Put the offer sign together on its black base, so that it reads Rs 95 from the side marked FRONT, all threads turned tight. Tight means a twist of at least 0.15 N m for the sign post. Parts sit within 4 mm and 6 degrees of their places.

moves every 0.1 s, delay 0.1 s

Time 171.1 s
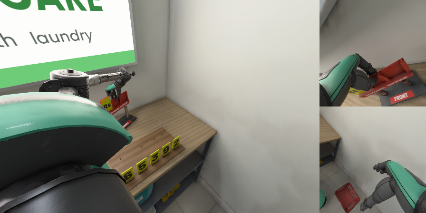C536 R594527218500600500561500579096t515488623i521606624m504606625r487607622l472604602e573524126 L423613428492600499590507457000t515462624i523449626m505447625r490460559l479460553e431544337 E548536

L500508500
L500507499
L500506499
L500503500
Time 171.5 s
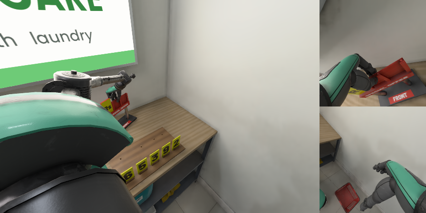C536 R594527218500600500561500579096t515488623i521606624m504606625r487607622l472604602e573524126 L423616428492600499590507456000t515462624i523449626m505447625r490460559l479460553e432545337 E548536

hold
L500501500
hold
Lt503488496i498507498m500504498
Lt501496499i499502499m500502499
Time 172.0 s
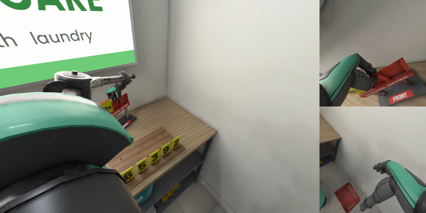C536 R594527218500600500561500579096t515488623i521606624m504606625r487607622l472604602e573524127 L423616428492600499590507456000t515462624i523449626m505447625r490460559l479460553e432545337 E548536

Lt500501500i500499500m500499500
Lt500501500i501497501
Lt500501499i500497500m500498500
Lt500502500i501493501m500497500
